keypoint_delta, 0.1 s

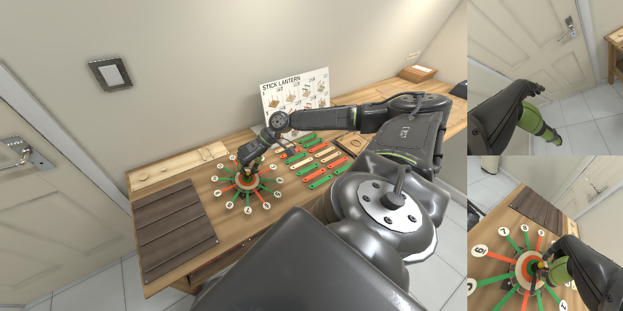R 55 530 397, -1 100 0, -95 -1 -31, 12, tips 15 28 125, 15 66 125, 6 44 72, -10 40 65, -22 39 59. L -571 263 -174, 0 100 0, 66 0 -75, 96, tips 15 12 123, 21 -106 124, 4 -106 125, -13 -107 122, -28 -104 102. Base. Head -41 48. Camera 607, 0 74 67, 100 0 0

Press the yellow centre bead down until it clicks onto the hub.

R501492500495499499504499502t500500500i500499500m500500501r500500501l500500500 L500500500500500500500500500 B500500500
